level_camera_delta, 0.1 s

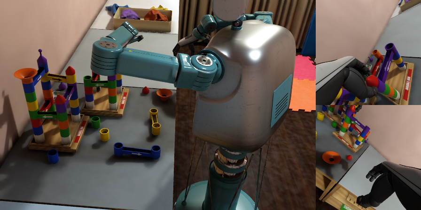R 170 764 1553, 0 100 0, -99 0 16, 57, tips 15 11 124, 21 82 126, 4 83 126. L -177 682 1267, 0 100 0, 83 0 -56, 30, tips 15 -21 124, 21 -68 125, 4 -66 125. Base. Camera 1663, 2 57 82, 100 -4 0

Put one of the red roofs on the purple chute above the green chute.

R500500500500500500501t500499500i500500500m500500500 L501510499500500500484t503466488i499523492m500511496 B500500500
